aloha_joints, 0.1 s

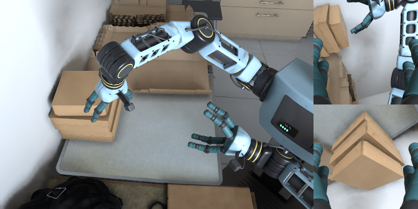R joints -41 145 41 57 110 -101 4, 543 -431 262, 1 -34 -94, 100 2 0, 112, tips 18 -66 131, 19 66 131, -19 66 131, -19 -66 131. L joints 98 22 -98 124 -23 -41 -75, 395 -185 267, 42 -89 17, -23 8 97, 112, tips 19 66 131, 19 -66 131, -19 -66 131, -19 66 131. Torso joints 454. Camera 775 64 842, -44 -51 -74, -76 65 1
[1.703, 0.384, -1.715, 2.173, -0.399, -0.718, -1.309, 1.00, 0.019, 0.066, 0.131, 0.019, -0.066, 0.131, -0.019, -0.066, 0.131, -0.019, 0.066, 0.131, -0.718, 2.534, 0.719, 1.002, 1.915, -1.760, 0.068, 1.00, 0.018, -0.066, 0.131, 0.019, 0.066, 0.131, -0.019, 0.066, 0.131, -0.019, -0.066, 0.131, 0.454]

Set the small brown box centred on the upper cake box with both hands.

done
